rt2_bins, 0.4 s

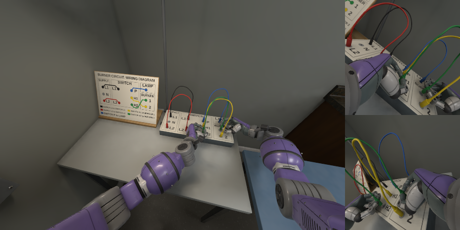R 525 -286 69, 3 92 -39, 100 -3 1, 1, tips 18 35 106, 19 57 108, 6 45 62, -10 43 56. L 513 -196 72, 36 -85 -39, -92 -39 1, 1, tips 20 -35 106, 19 -56 108, 6 -45 62, -10 -43 56. Base. Head -3 44. Camera 117 -4 570, 72 -4 -69, -5 -100 0

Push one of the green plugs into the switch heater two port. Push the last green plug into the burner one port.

0 128 128 126 117 128 128 254 128 131 127 128 126 127 128 128 128 128 128 128 128 129 126 138 132 129 255 128 127 127 128 129 127 128 128 128 128 128 128 128 128 128 128 128
